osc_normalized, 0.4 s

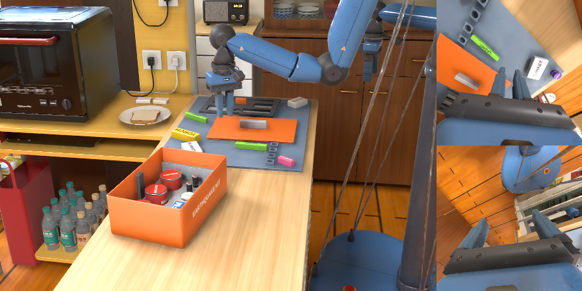R 145 -217 120, 0 -1 -100, 0 100 -1, 94. L 456 361 136, 0 0 -100, 72 70 0, 19. Base. Camera -187 1695 707, 41 -81 -42, -90 -44 -3

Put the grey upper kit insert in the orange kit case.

[0.000, 0.000, 0.000, 0.000, 0.000, 0.000, -1.00, 0.214, -0.723, -0.079, 0.001, 0.001, 0.502, 0.59, 0.000, 0.000, 0.000]
